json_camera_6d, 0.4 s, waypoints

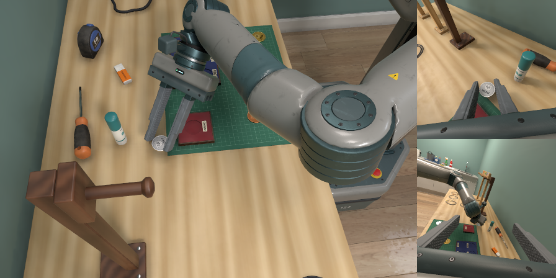R -24 -480 645, -17 94 -30, -97 -21 -10, 128. L -102 2 679, -38 87 31, -85 -46 26, 37. Camera 1431, 0 -50 -87
{"right": {"position": [-0.024, -0.480, 0.645], "rotation": [0.163, -0.274, -0.948, -0.971, -0.214, -0.105], "gripper": 0.128}, "left": {"position": [-0.102, 0.002, 0.679], "rotation": [-0.363, 0.165, -0.917, -0.852, -0.457, 0.255], "gripper": 0.037}}

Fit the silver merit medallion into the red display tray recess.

{"right": {"position": [-0.024, -0.480, 0.646], "rotation": [0.164, -0.273, -0.948, -0.971, -0.215, -0.105], "gripper": 0.128}, "left": {"position": [-0.034, -0.044, 0.700], "rotation": [-0.529, 0.049, -0.848, -0.664, -0.646, 0.377], "gripper": 0.028}}
